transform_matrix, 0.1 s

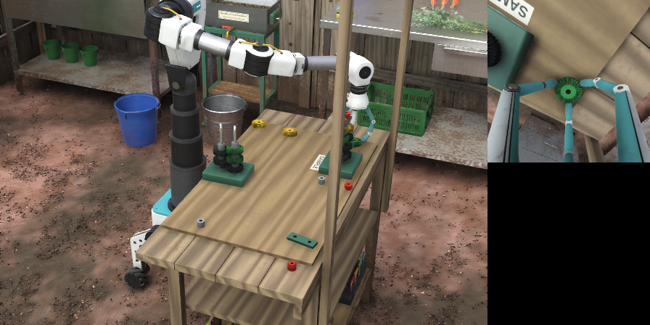R 727 -16 26, 0 0 -100, -4 100 0, 56, tips 0 -35 199, 29 17 199, -30 17 199. Base. Camera 1268 -2302 1290, -34 79 -51, 92 40 0
matrix: -0.999 -0.041 0.000 0.727 -0.041 0.999 0.001 -0.016 0.000 0.001 -1.000 0.026; gripper: 0.056; thumb: 0.000 -0.035 0.199; index: 0.029 0.017 0.199; middle: -0.030 0.017 0.199
base: 0.000 0.000 0.000

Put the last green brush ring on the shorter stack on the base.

gripper: 0.037; thumb: 0.000 -0.014 0.193; index: 0.001 0.000 0.190; middle: -0.002 0.001 0.190
